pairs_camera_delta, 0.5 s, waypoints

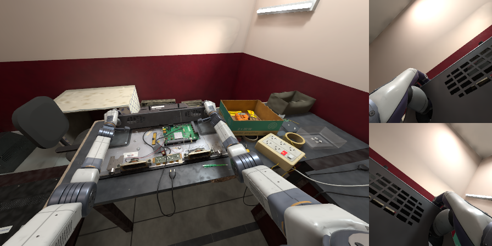R 143 -111 918, -15 -2 99, -12 -99 -4, 23, tips 15 27 124, 21 66 125, 4 63 125, -12 63 122, -27 64 109. L -437 -42 830, -15 -2 99, 12 99 4, 22, tips 15 -28 124, 21 -65 125, 4 -65 125, -12 -62 122, -28 -64 109. Base. Camera 582, 0 -78 -63

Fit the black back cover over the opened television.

R: position x=+0 y=+0 z=+0 grip=-3 thumb thumb_x=+0 thumb_y=+0 thumb_z=+0 index index_x=+0 index_y=-7 index_z=+0 middle middle_x=-1 middle_y=-1 middle_z=+0 ring ring_x=+0 ring_y=-2 ring_z=-1 little little_x=+0 little_y=-8 little_z=+0 | L: position x=+0 y=+0 z=+0 grip=-8 thumb thumb_x=+0 thumb_y=-1 thumb_z=+0 index index_x=+0 index_y=+8 index_z=+0 middle middle_x=+0 middle_y=+8 middle_z=+0 ring ring_x=+0 ring_y=+4 ring_z=-1 little little_x=+1 little_y=+10 little_z=+0
